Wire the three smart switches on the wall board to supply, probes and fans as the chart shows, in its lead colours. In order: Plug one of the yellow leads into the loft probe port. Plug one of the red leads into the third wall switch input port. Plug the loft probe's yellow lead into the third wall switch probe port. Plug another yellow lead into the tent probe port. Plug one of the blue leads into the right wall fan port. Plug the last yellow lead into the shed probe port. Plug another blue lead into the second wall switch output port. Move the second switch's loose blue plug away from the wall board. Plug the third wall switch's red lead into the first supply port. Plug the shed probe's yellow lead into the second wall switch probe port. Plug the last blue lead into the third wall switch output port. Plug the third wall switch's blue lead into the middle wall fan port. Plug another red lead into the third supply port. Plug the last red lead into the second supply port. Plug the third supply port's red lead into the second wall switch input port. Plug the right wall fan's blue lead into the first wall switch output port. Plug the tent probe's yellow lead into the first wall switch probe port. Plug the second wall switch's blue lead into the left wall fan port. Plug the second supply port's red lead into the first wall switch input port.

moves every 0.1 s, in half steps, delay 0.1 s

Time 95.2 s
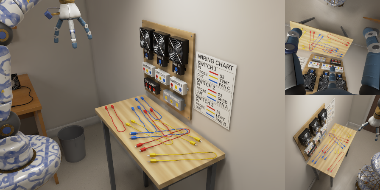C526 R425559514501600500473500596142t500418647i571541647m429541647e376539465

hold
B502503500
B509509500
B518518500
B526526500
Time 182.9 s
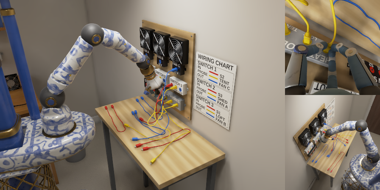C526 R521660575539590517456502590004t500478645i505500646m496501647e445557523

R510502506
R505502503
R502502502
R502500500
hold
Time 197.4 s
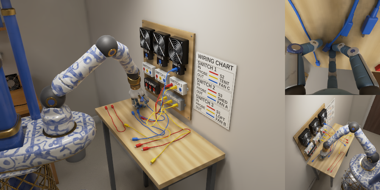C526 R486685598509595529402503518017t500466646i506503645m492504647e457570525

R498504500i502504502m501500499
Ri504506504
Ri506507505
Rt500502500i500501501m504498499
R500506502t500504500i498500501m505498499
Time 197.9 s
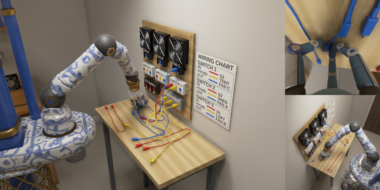C526 R486685598510594532402504519017t500466646i505502646m492504647e457569525

hold
Rt500504500
Rt500504500
Rt500504500
R500504502t500504500
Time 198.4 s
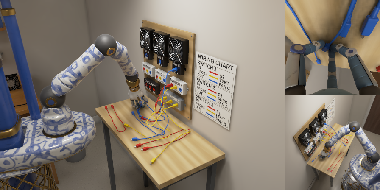C526 R486685598510594532402503519011t500472646i503501646m491503648e457569525

R500498502t500504500
R500488502t500504500
R500474500t500505499i493497496m512495494
R500466500t500517492i477488482m525486481
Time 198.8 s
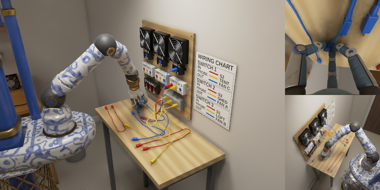C526 R486682598510594532402503519009t500475646i505502647m493503648e456568524

R500476500t500523488i470484473m532483472
Ri471485474
Rt500522489i470485475m531484473
hold
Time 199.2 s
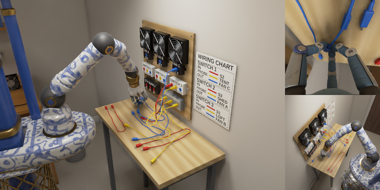C526 R486679598510594532402503519005t500478645i504500646m494501647e455567522

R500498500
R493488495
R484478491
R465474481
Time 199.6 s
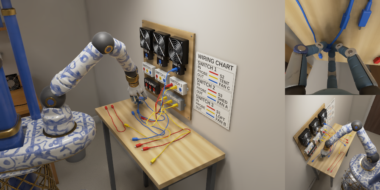C526 R484677597510594532402503519005t500478645i504500646m494501647e453565521

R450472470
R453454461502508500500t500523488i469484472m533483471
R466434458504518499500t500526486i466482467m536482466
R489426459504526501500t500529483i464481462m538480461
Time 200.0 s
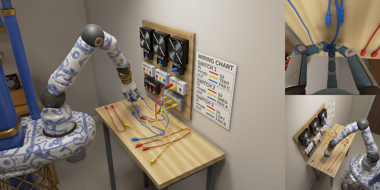C526 R475667589513594533404504526005t500478645i504500646m494501647e441553515

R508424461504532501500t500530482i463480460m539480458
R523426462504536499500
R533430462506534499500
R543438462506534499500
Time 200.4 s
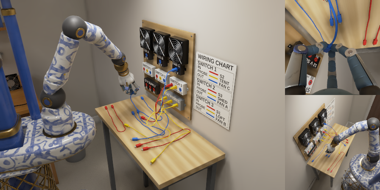C526 R479651581522592532413503550005t500478645i504500646m495501647e427545508

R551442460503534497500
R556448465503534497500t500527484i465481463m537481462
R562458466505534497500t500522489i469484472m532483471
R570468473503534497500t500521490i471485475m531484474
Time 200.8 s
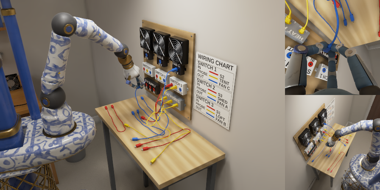C526 R492639573532590529429502571005t500478645i504500646m494501647e420542507

R572478482503534495500m531484473
R567492496503528495500t500523489i469484472m533483471
R556504504501520496500t500526486i466482467m536482466
R543510511500512498500t500529483i464481462m538480460
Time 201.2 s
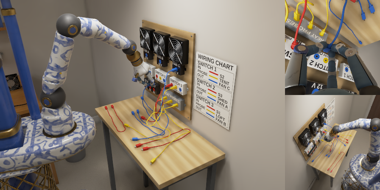C526 R507637571539589523445502584005t500478645i504500646m494501647e427545510

R532512514t500530482i463480460m539479458
R518508508t500528484i465481463m538481462
Rt500522489i470484473m532483471
Rt500521489i471485474m531484473
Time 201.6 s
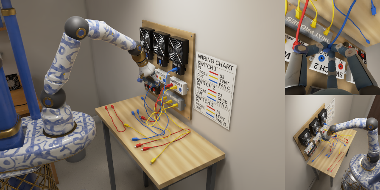C526 R511639573540589522447502585005t500478645i504500646m495501647e431547511

hold
R500498502502502498500
R505490511502508498500t500521490
R511482520502514498500
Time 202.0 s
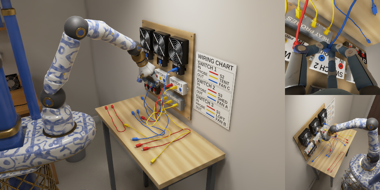C526 R512638574541588522449502586005t500478645i504500646m494501647e431547512

R514484519502514498500
R514492515502508498500
R512496510500504498500
R511498506
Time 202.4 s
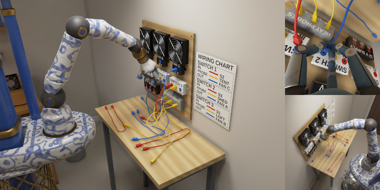C526 R515635577544588520456502590005t500478645i504500646m494501647e432548516

R507500505
R507500503
R507500503
R509500504
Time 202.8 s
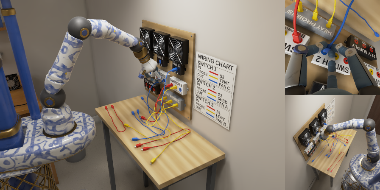C526 R516636578544588519456502590005t500478645i504500646m494501647e433549516

R510500506
R511500506t500524487i468483469m534482468
R511500506t500527484i465482464m537481463
R514500507t500530482i462481459m539480458
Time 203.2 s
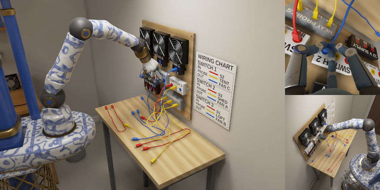C526 R517636579544588519456502590005t500478645i504500646m495501647e435549517

R516502509
R514502509
R514502507
R512502508
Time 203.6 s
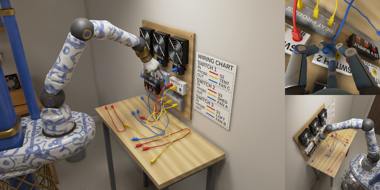C526 R518636579544588519456503590005t500478645i505500646m496501646e436550517

R507502505
R500502502
R498502500
R498500500
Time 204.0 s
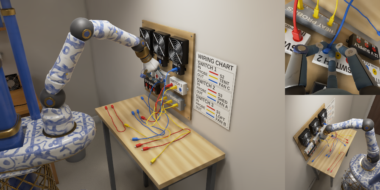C526 R518636579544588519456502590004t500478645i504500646m496501646e435550517

hold
Rt500528484i464482463m536481462
Rt500522488i469484472m531483471
Rt500521489i470485474m530484473
Rt500503498i486494491m514493490
Rt500482499i503504500m498503500
hold
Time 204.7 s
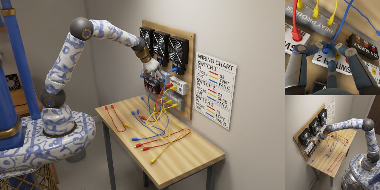C526 R518635579544588519456502590007t500476645i505500646m494501647e435549517

Rt500483498i502504501
Rt500497500m499504500
Rt500506501m499504500
Rt500509502
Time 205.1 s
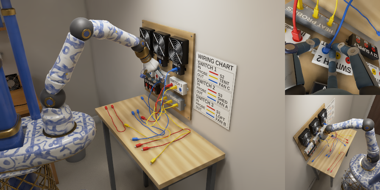C526 R518636579544588519456502590022t500460644i508504647m494504646e435549517

Rt500507501m498503500
Rt500504500i499500499m497501501
Rm497499502
Rm496497502
